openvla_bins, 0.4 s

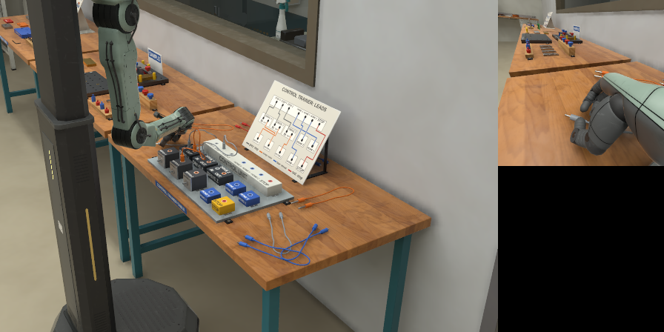R -363 -99 2614, -49 70 52, 17 -51 84, 6, tips 23 38 128, 24 73 130, 8 53 88, -13 48 78. Base. Camera 1078, 1 -90 -44

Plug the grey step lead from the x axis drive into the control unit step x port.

127 138 133 128 129 129 17 128 124 131 127 134 130 128 128 132 128 128 131 128 128 128
